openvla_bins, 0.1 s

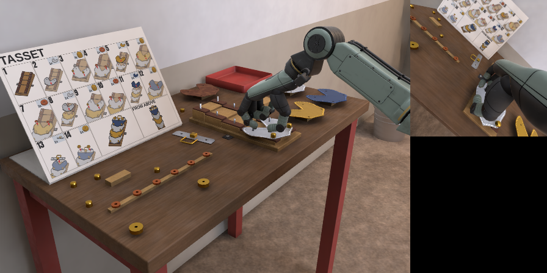R 146 -16 1015, 1 90 44, -86 -22 47, 12, tips 22 34 129, 23 78 131, 8 52 89, -13 48 79. Base. Camera 1277, -1 -90 -43

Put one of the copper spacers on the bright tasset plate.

110 131 124 128 128 128 30 128 128 128 128 128 128 128 128 128 128 128 128 128 128 128
